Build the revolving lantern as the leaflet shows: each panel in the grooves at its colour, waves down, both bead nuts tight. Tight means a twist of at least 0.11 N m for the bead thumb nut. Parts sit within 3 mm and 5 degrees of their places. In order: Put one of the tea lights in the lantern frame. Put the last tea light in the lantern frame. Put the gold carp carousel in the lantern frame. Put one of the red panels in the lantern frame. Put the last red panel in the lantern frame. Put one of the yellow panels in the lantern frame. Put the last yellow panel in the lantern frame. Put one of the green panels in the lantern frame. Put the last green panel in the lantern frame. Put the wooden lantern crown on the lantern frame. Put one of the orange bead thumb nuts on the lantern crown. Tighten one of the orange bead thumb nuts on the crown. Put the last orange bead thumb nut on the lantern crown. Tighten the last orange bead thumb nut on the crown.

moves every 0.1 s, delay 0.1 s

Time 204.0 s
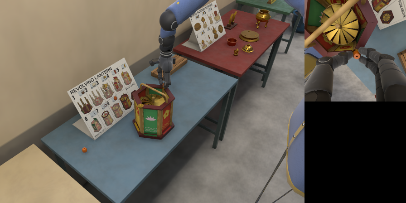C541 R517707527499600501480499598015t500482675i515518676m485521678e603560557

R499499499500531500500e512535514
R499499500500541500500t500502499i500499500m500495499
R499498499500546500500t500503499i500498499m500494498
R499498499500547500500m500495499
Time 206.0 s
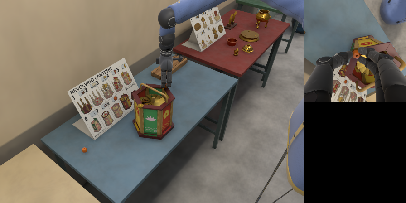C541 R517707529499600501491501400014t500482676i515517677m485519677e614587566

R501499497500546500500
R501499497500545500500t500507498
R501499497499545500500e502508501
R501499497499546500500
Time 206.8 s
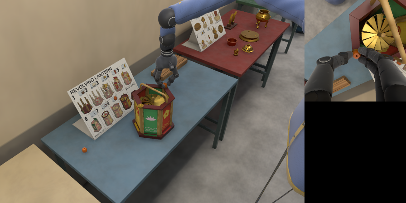C541 R518707528499600500400500493014t500482676i515517677m485520678e615593566

R500499497500546500500e499508500
R499499497500543500500e497500500
R499499497500537500500e496487499
R500499498500527500500e497487499
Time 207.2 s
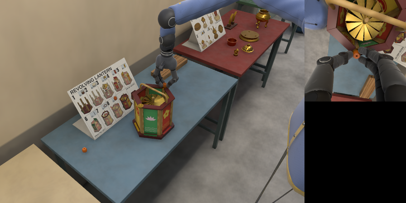C541 R517707528499600501418499557013t500483676i515517677m485520678e614592566

R500499498500513500500
hold
hold
Rt500504498
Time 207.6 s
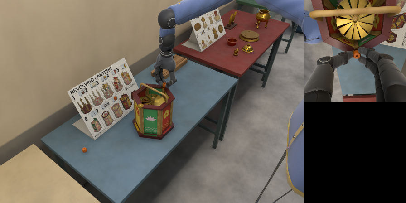C541 R517707527500600501430499571013t500483675i515518677m485520678e613590565

R500499499500500500500t500502500i500499500m500498500
Rt500499500i500501500m500501500
Rt500498500i500502500m500502500
R501499498i500502500m500502500
hold
Rt500498500i500502500m500502500
R501497500t500497500i500503500m500503500
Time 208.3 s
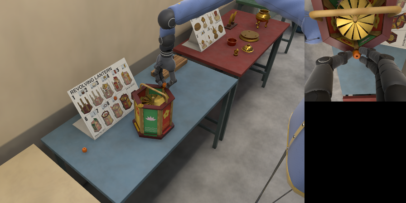C541 R517707527500600501430499571018t500481676i515520677m485523678e613591565

Rt500498500
R501497500500491500500m500499500
R501498500500480500500t500497500i500501500m500499500e500491500
R500499500500471500500t500497501i500501501e496481498
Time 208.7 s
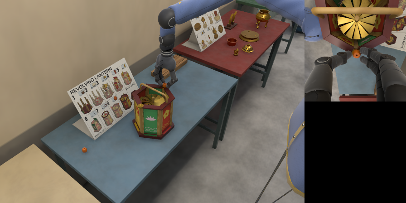C541 R517707528499600500420499560022t500478676i515522677m485524678e614588565

R501498499501465500500t500497501i500501501
R501498500501461500500t500498501e497490498
R501499500500458500500i500501500
R500498500500455500500
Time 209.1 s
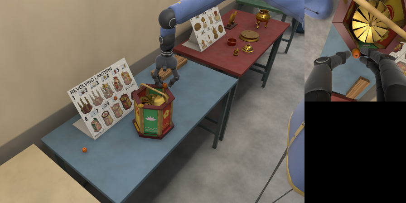C541 R517707529499600501400499505026t500475677i515523678m485524678e612582565

R501498500500454500500e497493498
R500498500500455500500
R499498499501456500500
R499499499501457500500
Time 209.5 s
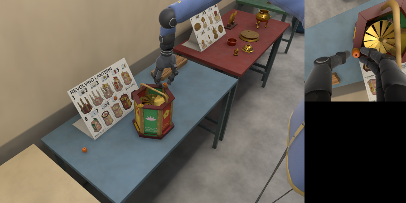C541 R517707529499600501420500439026t500475677i515524678m485524678e612579564

R499498499500457500500
R499498500500455500500
R499498499501453500500
R499498498501452500500e493492496
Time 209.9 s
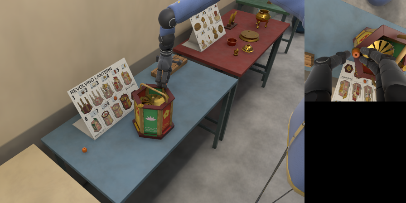C541 R516707529499600501478500402026t500475677i515524678m485524678e610577563

R499499498501452500500
R499498498500452500500e494491496
R500498498500452500500
R499498498501452500500e493490495
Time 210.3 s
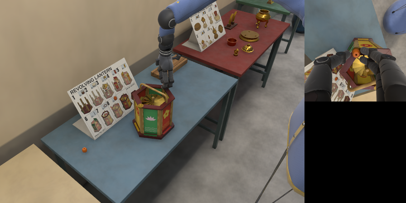C541 R516707529499600500550501413026t500475677i515524678m485524678e608572562

R500498497501452500500
R500498496500452500500e493490495
R500498497500452500500e494488495
R500498497501452500500
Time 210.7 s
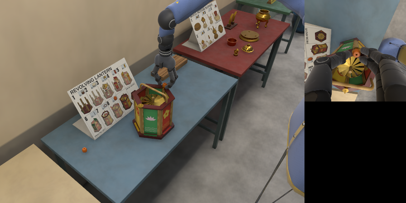C541 R515707528499600500595501470026t500475677i515524678m485524678e605566559

R502499497501452500500
R501498497500452500500e495489495
R502498497500452500500
R501498497500452500500
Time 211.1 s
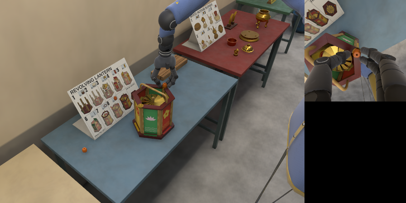C541 R516707528499600501590500543026t500475677i515524678m485524678e603560557

R502499498501452500500t500501500i500499500m500499500e494489494
R501498498501457500500t500503499i500498499m500498499e497498498
R501497498500465500500t500510497i500493498m500493498e507516508
R502499499500478500500t500504499i500497499m500497499e509521510
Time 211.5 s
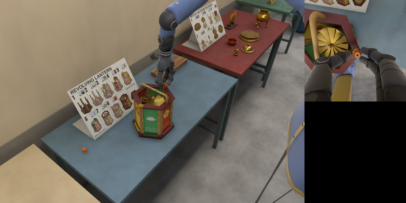C541 R516707527499600501546500589022t500478676i515523678m485522677e603560557

R501499500500491500500t500509497i500492498m500493498
Rt500513495i500488496m500489497
Rt500496502i500502501m500502501
Rt500500501i500499500m500501501
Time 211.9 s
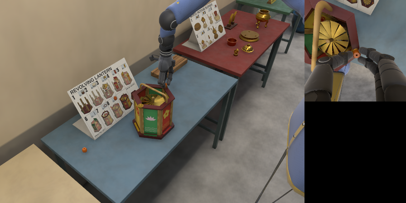C541 R516707528499600501539500592014t500483675i515520677m485518677e604562558

Rt500508498i500493498m500495499
Rt500517492i500486495m500487495
Rt500514494i500487496m500489496
R500498498500507500500t500510496i500490497m500492497e503514505
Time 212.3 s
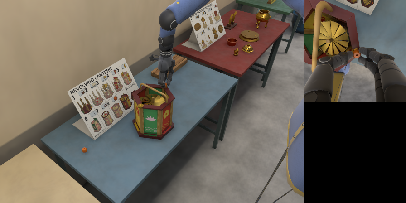C541 R516707528499600501539500592012t500484675i515519677m485518677e604562558

R500498498500518500500t500508497i500491497m500493498e509529511
R500499499500530500500e511534512
R500499500500539500500t500509497
R500498499500543500500t500510496i500490497m500492498
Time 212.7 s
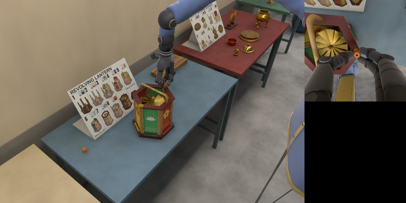C541 R516707528500600501573500568013t500483675i515519677m485518677e608573562

R499499499500546500500
R500499499500547500500i500491497m500493498
R500498499500546501500t500508497m500494498
R500499499500543501500t500507497i500492498m500495498e501505501
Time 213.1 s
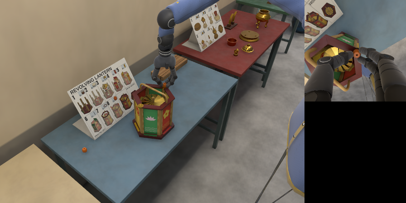C541 R516707528499600501600501504012t500483675i515519677m485517677e610579563

R501499500500544500500t500506498i500493498m500496499e499502500
R501499499500546500500i500494498
R501499499500547500500t500506498m500497499e504510503
R501499500500548500500t500505498i500495498
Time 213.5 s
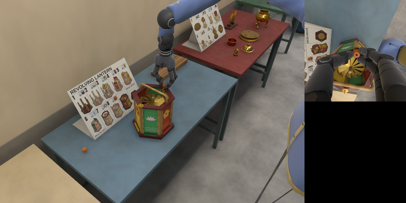C541 R516707529499600501579501439013t500483676i515519677m485517677e611581564

R501499499500548500500i500495499m500498499e504511503
R501499499500548501500i500496499
R502499499500548500500e503510502
R501499498499547500500i500495498
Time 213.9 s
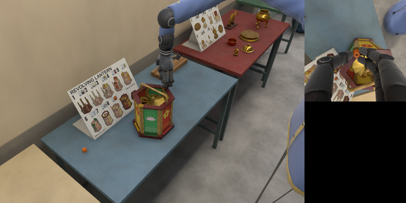C541 R516707530499600501517501401013t500482676i515519678m485518677e612585565

R501499498500547500500
R502499498500546500500e503509502
R502499497500546501500t500507497i500494498m500497499
R502499497500544501500t500508497m500496499e501503500
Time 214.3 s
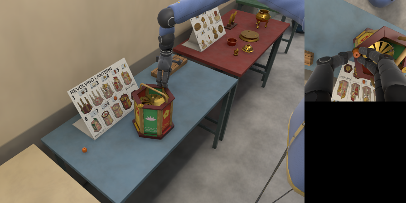C541 R517707529499600501448500415013t500482676i515519677m485517677e614589566

R502499498500537500500t500509497i500493498e498492499
R501498498500527500500t500509497m500495499
R500498498500514500500i500492498
Rt500508497i500493498m500496499
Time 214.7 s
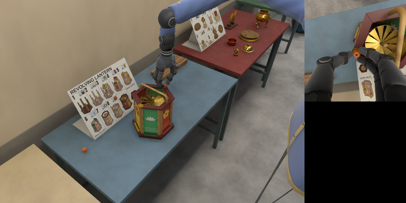C541 R517707529499600501418500443013t500482676i515519677m485517677e613587565

Rt500507497i500494498m500497499
Rt500511496i500491497m500494498
Rt500518492i500486495m500489496
R501499498500504500500t500519491i500485494m500488495
R501499498500515500500i500484494m500487495e500495500
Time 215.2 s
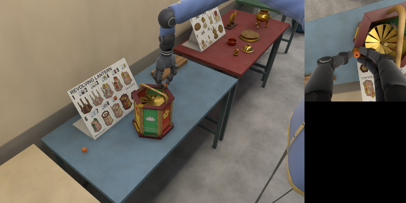C541 R517707529499600501416500445012t500483675i515519677m485517677e613587565

R501499498500524500500e497489498
R501500498500530500500
R501500498500534500500e501504501
R501500498500535500500
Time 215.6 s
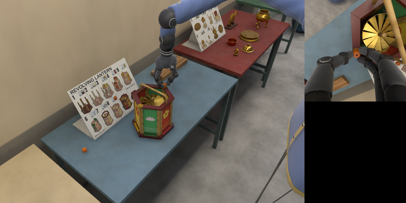C541 R517707529499600501401499487011t500484675i515519677m485516677e613585565

R501501498500534500500
R500500498500534500500
R500500498500535500500e499508500
R500500498500535500500
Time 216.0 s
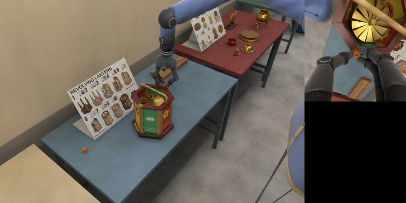C541 R517707528499600501408499538011t500484675i515519677m485516677e613588565

R500500498500532500500
R501500498500525500500
R501500499500517500500e500503500
R501500499500508500500
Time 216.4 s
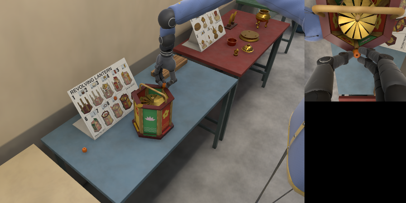C541 R517707528499600500429499570011t500483675i515517677m485517677e614589565

hold
R502500500
hold
R501498499
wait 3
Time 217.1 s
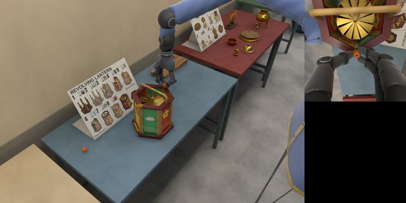C541 R517707528499600500430499571011t500484675i515517677m485518677e614589565

Rt500513495i500491497m500489497
Rt500504499i500497499m500497499
Rt500499500i500501500m500501500
Rt500498500i500502500m500502500
Rt500497500i500503500m500503500
Rt500497500i500503500m500503500
Ri500503500
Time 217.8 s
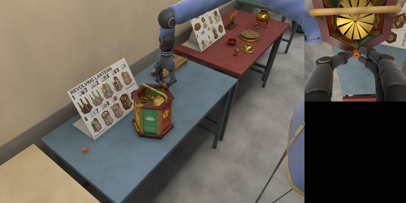C541 R517707528499600500430499571019t500480676i515520677m485521678e614589565

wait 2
Rt500498500i500501500
R500499498t500497500i500501500m500501500
Ri500502500
hold
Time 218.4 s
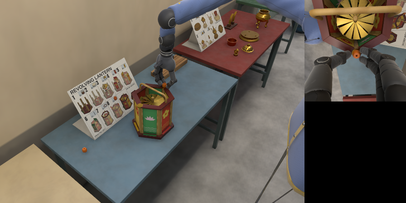C541 R517707528499600500430499571025t500476676i515523678m485523678e613589565

Rt500499500
hold
R501498499
R502498500
R502497501500498500500
R501498500501489500500
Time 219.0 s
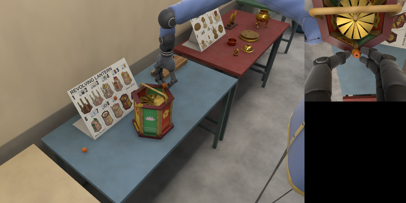C541 R517707528499600500429499570026t500475676i515524678m485523678e614589566

R501498500501477500500
R501498499500465500500e500495500
R501498500500457500500
R500499500500454500500e498494499
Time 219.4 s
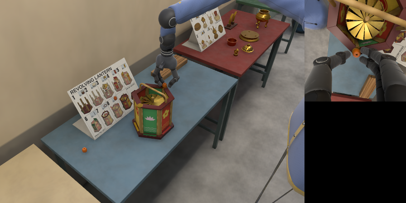C541 R518707529499600501404499528026t500475676i515524678m485523678e614587566

R500499500500454500500t500502500i500498500m500498500
R500497500501460500500t500503500
R501498500501469500500t500501500e497494498
R500499499500482500500t500504499i500497499m500497499
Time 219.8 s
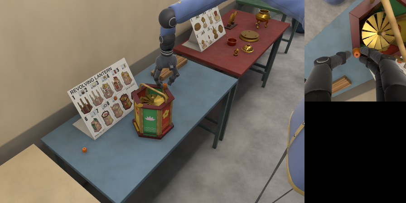C541 R517707529499600501405499468023t500477676i515523678m485522678e613584565

R500498499500494500500t500511496i500491497m500491497
Rt500518493i500485495m500485495
Rt500513495i500488497m500489497
Rt500509496i500490497m500494498
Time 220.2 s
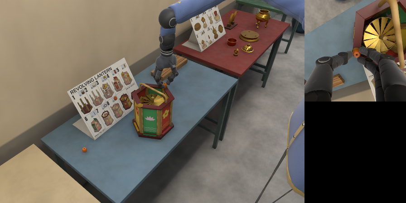C541 R517707529499600500407499463012t500483674i515520677m485516676e613583565

R501498498500501500500t500508497i500491497m500496499
R501499498500509500500
R501499498500519500500
R501499498500525500500t500509496m500494498
R501500498500529500500e499506500
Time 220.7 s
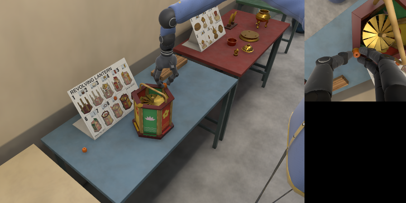C541 R517707529499600500402499481013t500483674i515519677m485517677e614585565

R501500498500531500500t500510496i500491497m500492497
R501500498500530500500t500509496i500492497m500493497
R501500499500524500500t500509497
R501500499500518500500t500511495i500492497m500490496
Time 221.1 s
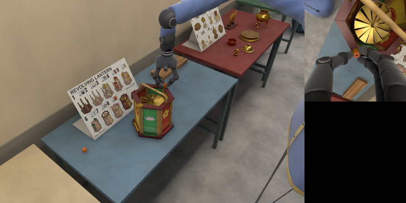C541 R518707528499600500403499525012t500483674i515517676m485518677e614588566

R501499499500511500500t500513494i500492497m500487495
Rt500514494m500486495
hold
hold
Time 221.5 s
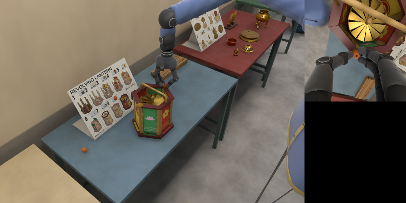C541 R517707528499600500407499538012t500483674i515516676m485518677e614588566

hold
R501498499
hold
hold
hold
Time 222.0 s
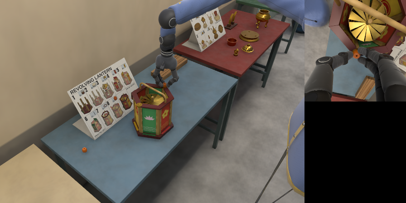C541 R517707528499600500407499538012t500483674i515516676m485518677e614588566

Rt500509497i500495499m500491497
Rt500502499i500499499m500498499
Rt500499500i500501500m500501500
R501499499t500498500i500502500m500502500
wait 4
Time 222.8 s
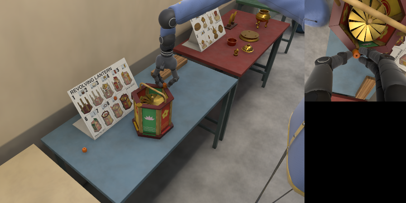C541 R518707528499600500407499538017t500480675i515519676m485521677e614588566

Ri500500499
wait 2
R500492499e497491498
R501484499i500499500e498481498
R501474499e502479499
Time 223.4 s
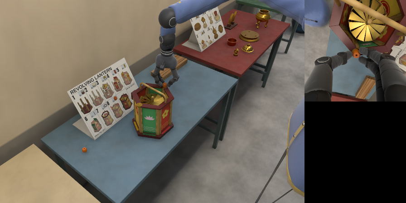C541 R518705529499600500407499538017t500480675i515519675m485521677e614584565

R501468498t500498500i500501501m500501500e502474498
R501465498t500496501i500503502m500502501e500471496
R499465499t500496502i500504502e501476497
R500475499t500496502m500502501e500484497
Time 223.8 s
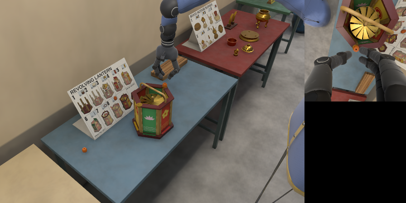C541 R518690529499600501407499538022t500477675i515521677m485522677e615572564

R500484499i500503501e499487497
R501491499
Rt500499500
R501499498m500501500
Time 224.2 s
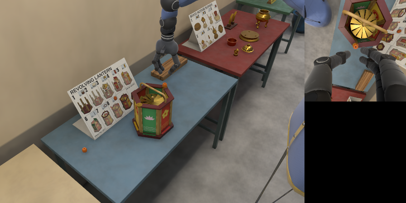C541 R518686529499600500407499538026t500475677i515524678m485523678e616568564

hold
B500500501
B500500508
B500500520
B500500534
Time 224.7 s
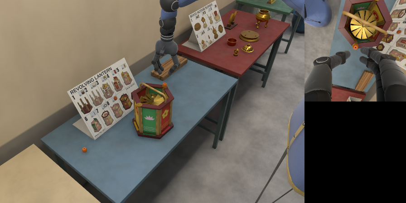C541 R515686526499600500407499536027t500475677i515524678m485524678e610568562

B500499547
B500499557
B500500565
B500500569
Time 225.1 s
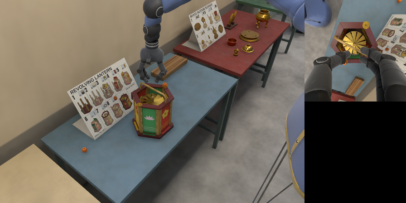C541 R493687503499600500402499521027t500475677i515524678m485524678e578568552

B500499571
B500499570
B500500565
B500500558
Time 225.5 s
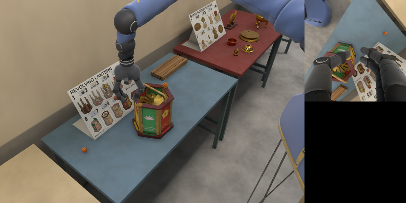C541 R469687466499600500400499500027t500475677i515524678m485524678e543568533

B500499547
B500499534
B500500521
hold
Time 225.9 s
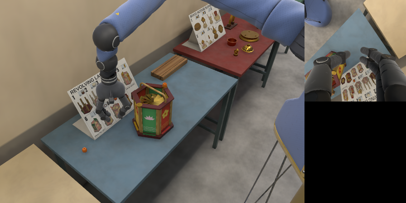C541 R459687441499600500401499487027t500475677i515524678m485524678e526568520

hold
hold
hold
hold
